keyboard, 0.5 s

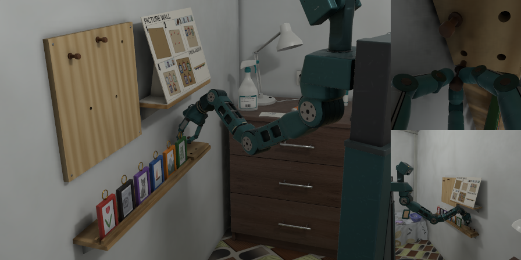R -84 640 1769, -52 85 -9, 43 17 -89, 9, tips 0 -12 152, 11 7 151, -11 7 152. Base. Camera 1473, -1 32 95, 100 4 0

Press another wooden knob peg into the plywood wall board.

> d60 r85 s38 i4 e3 j11 x9
